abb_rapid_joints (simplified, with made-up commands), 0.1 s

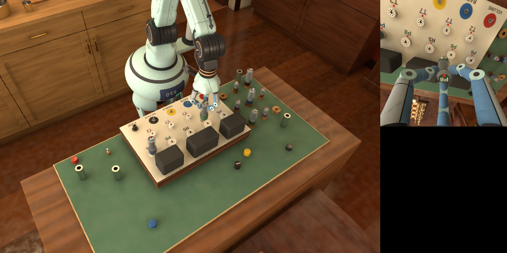R joints 12 8 102 2 63 -90, 426 -90 214, -1 1 -100, 23 97 1, 22, tips 0 -18 145, 17 10 145, -17 10 145. Torso joints 269. Base. Camera 1014 -583 999, -52 38 -77, 57 82 3
MoveAbsJ [12.3,8.1,101.6,2.3,62.7,-89.8], v10, fine, tool0;
g_MoveTo 22.2;
Set_thumb [0.0,-18.4,144.7];
Set_index [16.7,10.3,145.1];
Set_middle [-16.7,9.8,145.0];
Set_torso [268.7];
Set_base [0.0,0.0,0.0];

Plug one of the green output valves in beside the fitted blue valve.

MoveAbsJ [18.5,10.0,100.5,2.6,62.0,-89.5], v300, fine, tool0;
g_MoveTo 26.8;
Set_thumb [0.0,13.0,123.2];
Set_index [-22.5,-12.8,109.4];
Set_middle [22.4,-12.9,109.5];
Set_base [-0.1,0.0,0.0];
